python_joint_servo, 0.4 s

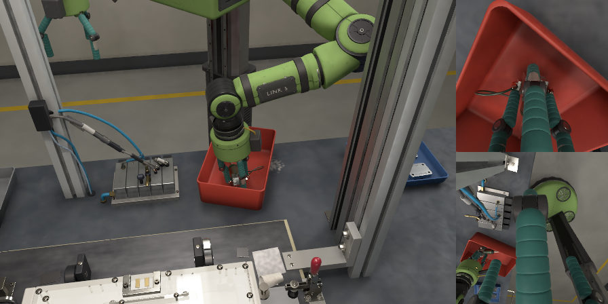R joints 95 16 -81 101 -83 99 -94, 412 1 249, 0 0 -100, 0 -100 0, 102. L joints 18 71 -48 120 61 -84 134, 302 340 -14, -13 8 -99, 99 0 -13, 37. Torso joints 842. Camera 876 752 671, -60 -46 -65, -60 80 -1
right.servo_j([1.654, 0.282, -1.412, 1.769, -1.455, 1.733, -1.639])
right.gripper.move(0.102)
left.servo_j([0.314, 1.243, -0.833, 2.094, 1.070, -1.471, 2.338])
left.gripper.move(0.037)
torso.move(0.842)

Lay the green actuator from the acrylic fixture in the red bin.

right.servo_j([1.655, 0.283, -1.411, 1.770, -1.454, 1.734, -1.638])
left.servo_j([0.312, 1.243, -0.835, 2.098, 1.067, -1.471, 2.342])
left.gripper.move(0.048)
